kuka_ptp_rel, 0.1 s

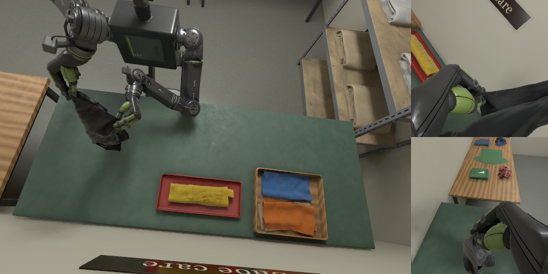R joints 154 -5 -131 56 120 -108 144, 505 -93 465, 54 2 -84, -17 -98 -12, 0, tips 15 43 124, 25 50 125, 6 48 126, -10 43 56, -22 42 51. L joints 54 6 -57 122 -24 -99 138, 515 -20 283, 81 -58 -8, -58 -81 0, 0, tips 14 -43 124, 24 -49 125, 6 -49 126, -10 -43 56, -22 -42 51. Torso joints 380. Base. Camera 782 296 1005, -34 4 -94, -10 99 8

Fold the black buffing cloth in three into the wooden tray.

R: PTP_REL {A1 -0.04, A2 1.79, A3 2.47, A4 2.29, A5 -2.27, A6 0.63, A7 -1.64}
L: PTP_REL {A1 -0.33, A2 1.68, A3 1.64, A4 1.38, A5 3.29, A6 2.31, A7 -0.56}
